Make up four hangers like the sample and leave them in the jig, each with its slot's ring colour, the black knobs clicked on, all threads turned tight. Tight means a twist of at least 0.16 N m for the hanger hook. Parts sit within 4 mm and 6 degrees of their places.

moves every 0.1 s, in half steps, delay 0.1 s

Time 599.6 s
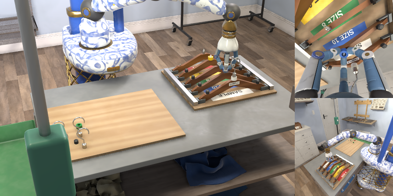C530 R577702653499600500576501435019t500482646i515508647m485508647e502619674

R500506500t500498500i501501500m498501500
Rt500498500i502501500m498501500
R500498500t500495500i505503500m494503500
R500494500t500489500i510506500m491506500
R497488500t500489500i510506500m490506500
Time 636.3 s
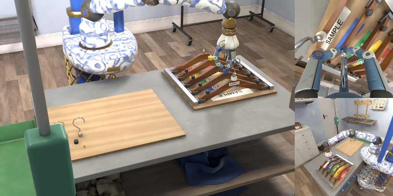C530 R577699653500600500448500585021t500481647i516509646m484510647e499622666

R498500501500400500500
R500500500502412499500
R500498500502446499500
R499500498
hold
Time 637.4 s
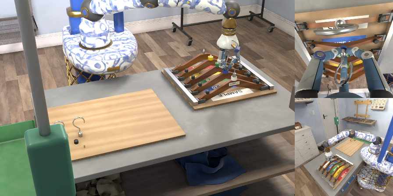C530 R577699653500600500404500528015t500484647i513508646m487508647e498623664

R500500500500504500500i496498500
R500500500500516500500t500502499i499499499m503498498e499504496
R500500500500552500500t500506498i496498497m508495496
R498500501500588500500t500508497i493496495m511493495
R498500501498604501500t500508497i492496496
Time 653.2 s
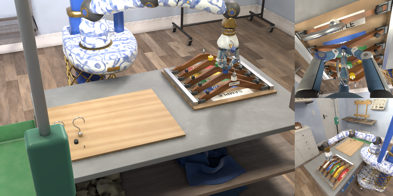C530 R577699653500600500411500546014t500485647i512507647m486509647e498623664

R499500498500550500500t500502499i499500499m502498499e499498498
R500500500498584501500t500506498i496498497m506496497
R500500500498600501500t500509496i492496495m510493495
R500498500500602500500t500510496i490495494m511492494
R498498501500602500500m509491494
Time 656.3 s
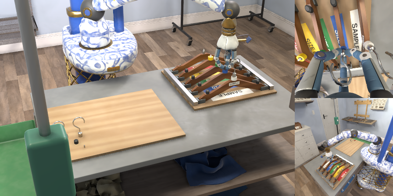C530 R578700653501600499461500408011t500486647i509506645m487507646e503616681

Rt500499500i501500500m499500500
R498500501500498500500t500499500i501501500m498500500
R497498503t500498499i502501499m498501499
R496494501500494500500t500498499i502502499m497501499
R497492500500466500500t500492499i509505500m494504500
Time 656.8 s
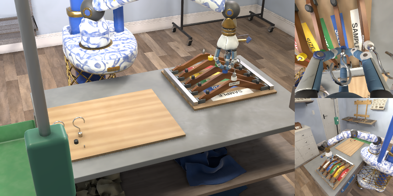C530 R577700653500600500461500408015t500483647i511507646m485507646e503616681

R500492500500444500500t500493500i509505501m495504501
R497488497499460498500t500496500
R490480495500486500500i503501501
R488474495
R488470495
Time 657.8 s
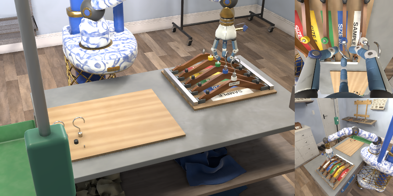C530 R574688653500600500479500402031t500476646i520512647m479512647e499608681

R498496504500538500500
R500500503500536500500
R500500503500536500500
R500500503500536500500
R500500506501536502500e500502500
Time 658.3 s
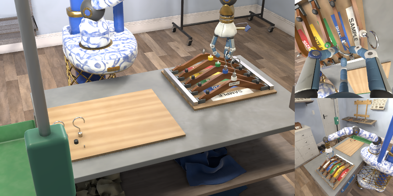C530 R574686653501600499446500416031t500476646i521511647m479512647e499607683

R501500504501536502500i499501500
R500500503500536500500
R501500504500536500500
R500500503500536500500i499501499
R503500503500534500500i498501499
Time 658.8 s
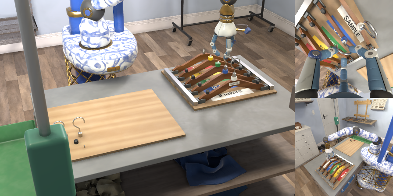C530 R574686655500600500421500439032t500476646i522511647m479512647e500607684

R503500503500534500500i496501499
R503500503500536500500t500499501
R500500503500538500500i494501499
R501500504498538501500t500498501i493502498
R501500504498536501500i491502498
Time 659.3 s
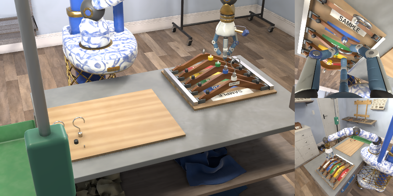C530 R575686655501600500405501470033t500477646i526511647m479512647e501607686

R503502503500536500500i490502498
R501500502500534500500t500497501i488502497
R500500500501522502500i487502497
Ri486502497
R499502498500504500500i484502497
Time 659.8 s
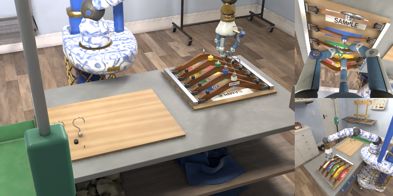C530 R576686656500600500400500498034t500477646i528510647m479512647e502608688

Rt500497501i483502496
Ri482502496
Rt500496501i481503495
Ri480503495
Ri479503494
Ri478503494
Ri478503493
Rt500495501i477503493
Ri476504493
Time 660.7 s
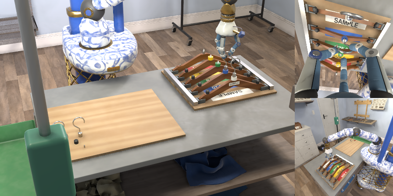C530 R576686656501600500400501498034t500477646i527509647m479512647e502608688

Rt500495502i476504493
Rt500494502i477506493
R499500498500500500500t500490502i480508493m497502500
R496500495500486500500t500484502i484511494m493504500
R495500494498472501500t500482502i486513494
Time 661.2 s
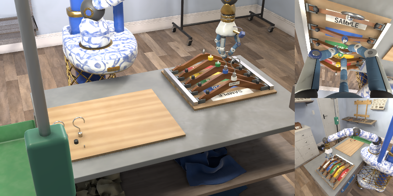C530 R576686656501600500400501497031t500478646i524507646m479512647e502608687

R496498495498468501500t500482503i487515495
R497498497500466500500t500491501i496511498
R497496497500464500500t500504499i511501504
R497494497500462500500t500508499i515496505
R497486497500462500500i513495504
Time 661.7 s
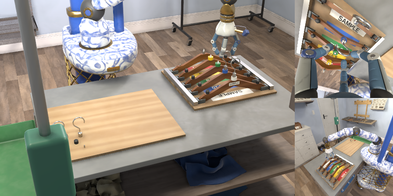C530 R575686655500600500408500462047t500463647i517521644m473516647e501608686

R496476495500466500500t500504500i508496502
R493460495500478500500
R486452493
R469466482500498500500
R448488468500498500500
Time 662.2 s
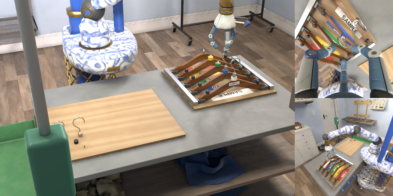C530 R572677653500600499418500443047t500469647i527516646m473516647e498604685

R428500457500498500500
R414508451500496500500
R410510446501496502500
R410510446501496502500
R410510446500496500500
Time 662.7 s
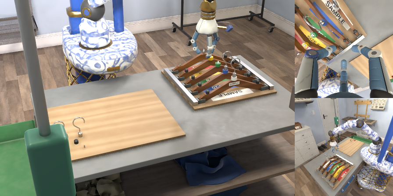C530 R553678642501600500419500441047t500469647i527516646m473516647e485591681

R410510446500496500500
R410512446498496501500
R410512446498496501500
R410510446501496502500
R411510445501496502500
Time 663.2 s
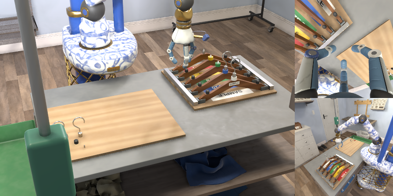C530 R525681626501600500422500437047t500469647i527516646m473516647e472583677

R411512445500496500500
R410510446500496500500
R408510447498496501500
R411512448498496501500
R411512445500496500500
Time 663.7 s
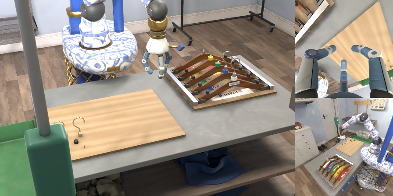C530 R500684610501600500425500434047t500469647i527516646m473516647e462581671

R409512444500496500500
R410510446498494501500
R411510448
R410512446500496500500
R410512446500496500500e461516462
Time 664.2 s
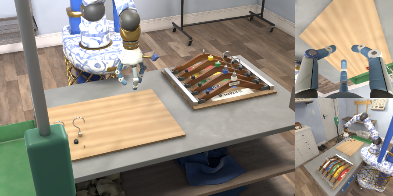C530 R474688596500600500428500431047t500469647i527516646m473516647e454583663

R410512446500496500500
R410510446498496501500
R411512448498496501500
R410512446500496500500
R410510446500496500500
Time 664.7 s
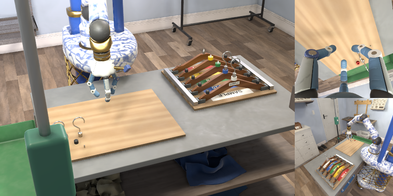C530 R452691582500600500431500428047t500469647i527516646m473516647e444588652

R411512448498496501500
R422514454497496500500
R436518460497496500500
R459526475498496501500
R479534489
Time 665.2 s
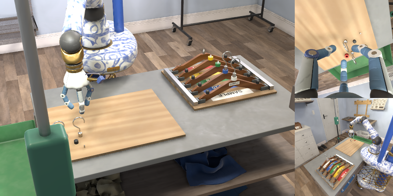C530 R428695568500600500434501425047t500469647i527516646m473516647e434598642

R495522497
R499506498
R500500500
hold
hold
R500518500t500504500i498499500m503499500
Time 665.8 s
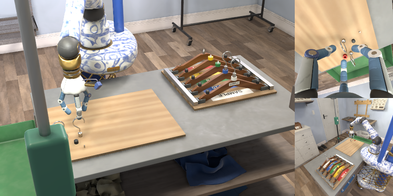C530 R426699567500600500434500425047t500469647i527516646m473516647e433601640

R500538500t500506500i496498500m505497500
R500556500t500506500
R500566500t500506500i496498500m505497500
R500568500t500506500i496498500m505497500
R500564500t500506500i496498500m505497500
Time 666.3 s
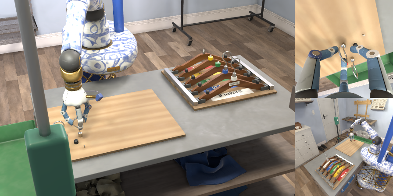C530 R426713567500600500434500425034t500477647i523513646m478512647e433606636

R500550500t500506500i496498500m505497500
R500534500t500506500i496498500m505497500
R500516500t500506500i496497500m505497500
Rt500506500i496497500m505497500
Rt500501499i496497500m505497499
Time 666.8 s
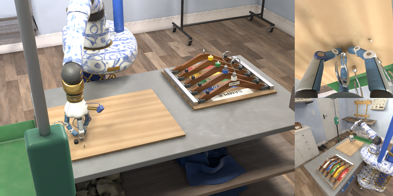C530 R426723567500600500434500425018t500485647i517510647m485508647e433613632

Ri496498500m505497499
Ri496498500m501500499
Ri496498500
R500494500i496497500
R501470502i499499499m502499499
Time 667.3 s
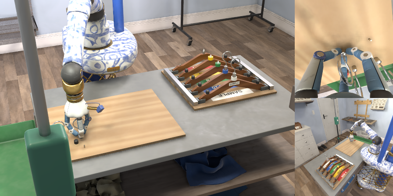C530 R426723567500600500434500425014t500485647i512507647m487508647e433613633

R505448506t500505498i495497497m507496497
R520448517t500507497i492496495m509494495
R541460528m508495496
R562474544
R576482556
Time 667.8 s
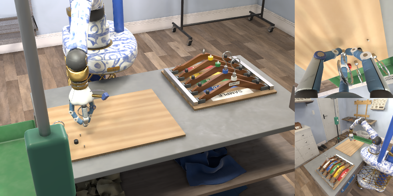C530 R433712572500600500434500425011t500486646i511507646m489507646e435604638

R583484561i493495496
R584486559t500507497i492495496m509494496
R584486559t500508496i491494495m510494495
R585486561
R584486562
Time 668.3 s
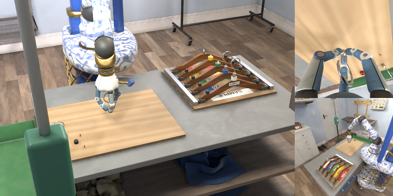C530 R456708588500600499434499425011t500486646i511506646m489507646e447593649

R583486561m509493494
R584486559
R585486561
R585486561
R584486559
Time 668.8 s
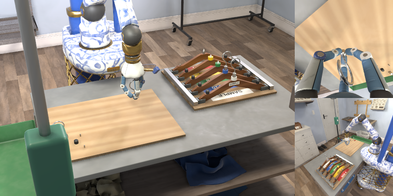C530 R478704603500600499434500425010t500486646i511506646m489506646e457586660

R584486559
R584488562503500500500
R584486562
R584486559
R584486559
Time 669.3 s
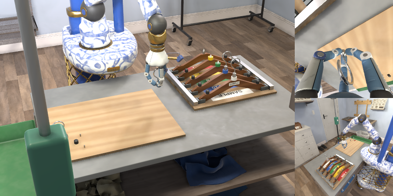C530 R504700622500600500434500425010t500485646i511506646m489506646e467584670

R584486559
R584486559e527504524
R583486561e528506523
R583486561e532510525
R584486562
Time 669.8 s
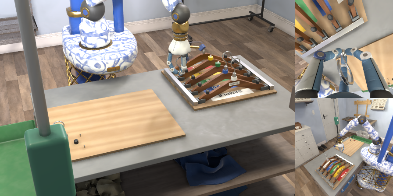C530 R527696639500600500434500425010t500485646i511506646m489506646e475585678

R584488559t500509496i491493494m508494495
R584486559
R584486559
R583486561
R583488561
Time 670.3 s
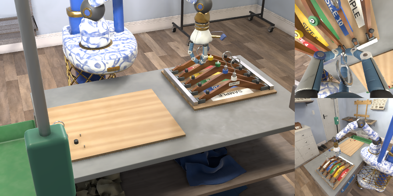C530 R549693654500600500434500425010t500485646i511506646m489506646e486590686

R581488559
R572492551500498500500
R557498541
R535514525
R516526512
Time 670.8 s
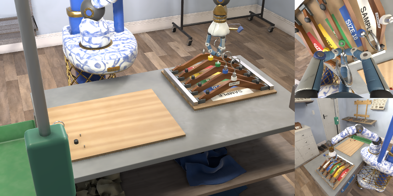C530 R571691669500600500435500424010t500485646i511506646m489506646e497600692

R507520505
hold
hold
hold
hold
hold
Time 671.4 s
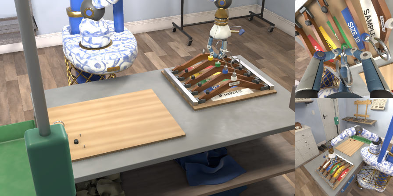C530 R572695670500600500435500424010t500485646i511506646m489506646e499603692

hold
R496504498490510495500i492493495m508493495
R495510497484520490500
R497510500489514494500
R500510500496504498500
R500510500
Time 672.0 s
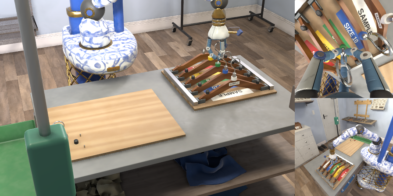C530 R572697670504600492428498431010t500485646i511506646m489506646e498600696

R497508500
R499508498
R500506500
R500504500
hold
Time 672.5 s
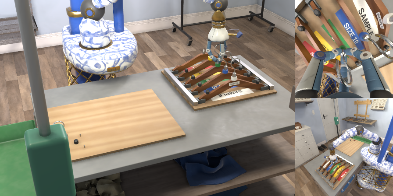C530 R572699670504600492428497431010t500485646i511506646m489506646e499601696

hold
hold
R500502500
R500504500500502500500
R500502500504514502500
R501500502507526502500
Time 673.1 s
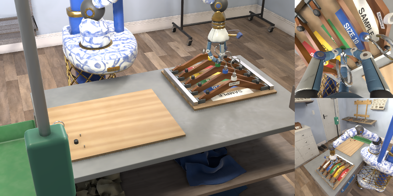C530 R572700670504600492428497431010t500485646i511506646m489506646e499601696

R503502500510530502500
R502502499510536502500
R502502499506560500500
R500502500503584500500t500510495i492495496m506492496
R498502501500584500500
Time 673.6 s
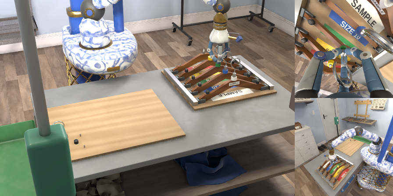C530 R572700670501600499407501462010t500485646i512505646m490507646e501604696

R500504500500568500500
R500504500500538500500
R500502500500512500500
Ri491496496m506491496
hold
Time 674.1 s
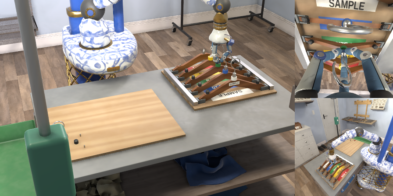C530 R572700670501600499401501511010t500486646i512505646m490507646e502605699

R500504500500500500500t500507497i493497497m505494497
Rt500502499i498498499m502498499
R500502500500502500500t500499500i501500500m500501500
R500502500500500500500t500499500i501500500m499501500
R500502500500490500500t500498500i502500500m498501500
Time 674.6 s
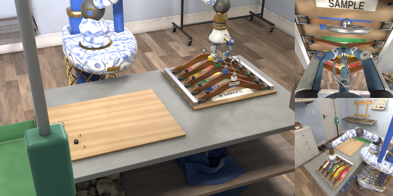C530 R572700670501600499401502513012t500485646i512506646m489508646e502605699

R500502500500452500500t500498500i502501500m498501500
R500500500498412501500m498500500
R499498498498394501500
R499498498500392500500i501501500m498500500
R499498498500392500500i501501500
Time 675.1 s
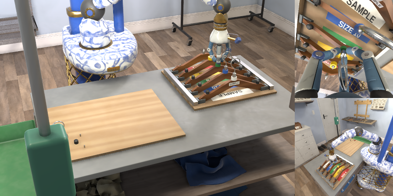C530 R572700670501600498406500467017t500482646i515507646m487509646e501604695

R500498500500392500500i501501500m498501500
R500498500500392500500i501501500
R500500500498392501500
R498500501498392501500i500501500
R500498500500392500500
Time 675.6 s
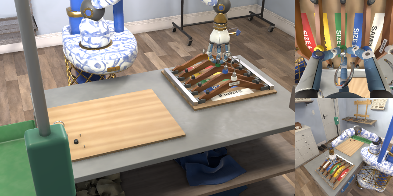C530 R572700670501600499492499400020t500482646i516508646m485509646e499604689

R499498498500392500500t500499500e492504467
R499500498500392500500
R500500500500392500500
R498500501498392501500
R500500500498392501500
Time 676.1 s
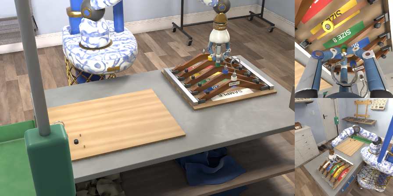C530 R572700670501600499582498443020t500481646i516509646m485509646e497605681

R500498500500392500500
R500498500500392500500
R499500498498392501500
R500500500498394501500
R500498500498394501500
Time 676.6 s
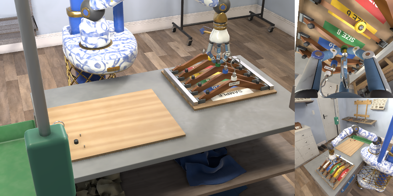C530 R572700670501600499591499542021t500481646i516509646m485509646e496607675

R498498501498392501500
R500500500500392500500
R499500498500392500500
R499498498498392501500
R500500500498392501500
